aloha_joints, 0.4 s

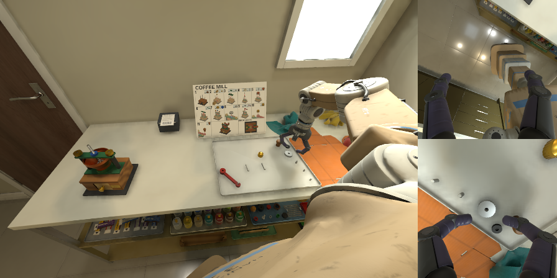R joints 93 72 -126 46 -65 24 59, 275 -697 45, 0 0 -100, 98 18 0, 48, tips 0 -32 130, 0 32 131. L joints 169 22 -142 99 -78 65 -131, 317 298 438, 0 0 -100, 0 -100 0, 126, tips 0 75 146, 0 -74 147. Torso joints 514. Base. Head -36 42. Camera 87 -51 590, 60 -43 -67, -58 -81 0
[2.956, 0.377, -2.486, 1.727, -1.369, 1.141, -2.290, 1.00, 0.000, 0.075, 0.146, 0.000, -0.074, 0.147, 1.617, 1.251, -2.193, 0.795, -1.126, 0.411, 1.028, 0.38, 0.000, -0.032, 0.130, 0.000, 0.032, 0.131, 0.514, 0.000, 0.000, 0.000, -0.623, 0.729]

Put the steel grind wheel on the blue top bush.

[2.957, 0.376, -2.485, 1.727, -1.370, 1.142, -2.289, 1.00, 0.000, 0.075, 0.146, 0.000, -0.074, 0.147, 1.422, 1.199, -2.164, 0.730, -0.970, 0.486, 1.096, 0.38, 0.000, -0.032, 0.131, 0.000, 0.032, 0.130, 0.514, 0.000, 0.000, 0.000, -0.623, 0.729]
